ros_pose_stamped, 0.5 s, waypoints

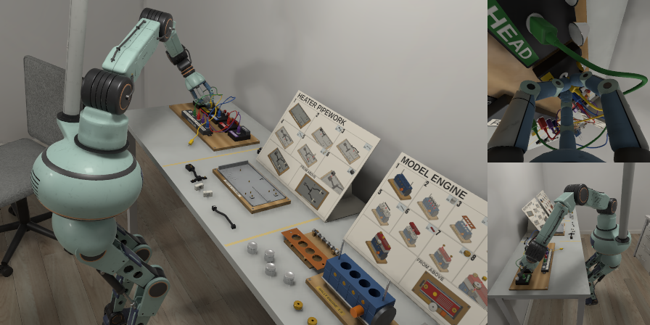R 505 367 57, 43 -47 -77, 47 -62 63, 3, tips 0 -5 142, 11 4 145, -11 2 145. Base. Camera -364 -1293 807, 48 73 -48, 86 -50 9
pose: {position: {x: 0.5055, y: 0.3667, z: 0.0565}, orientation: {x: 0.889, y: 0.309, z: 0.131, w: 0.311}}
gripper: {position: 0.0026}
thumb: {thumb_x: 0.0000, thumb_y: -0.0049, thumb_z: 0.1421}
index: {index_x: 0.0111, index_y: 0.0036, index_z: 0.1448}
middle: {middle_x: -0.0113, middle_y: 0.0020, middle_z: 0.1452}
base: {forward: 0.0000, left: 0.0000, turn_left: 0.000}

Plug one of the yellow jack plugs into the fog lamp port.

pose: {position: {x: 0.5060, y: 0.3672, z: 0.0542}, orientation: {x: 0.888, y: 0.308, z: 0.134, w: 0.313}}
gripper: {position: 0.0052}
thumb: {thumb_x: 0.0000, thumb_y: -0.0073, thumb_z: 0.1421}
index: {index_x: 0.0133, index_y: 0.0044, index_z: 0.1450}
middle: {middle_x: -0.0135, middle_y: 0.0027, middle_z: 0.1453}
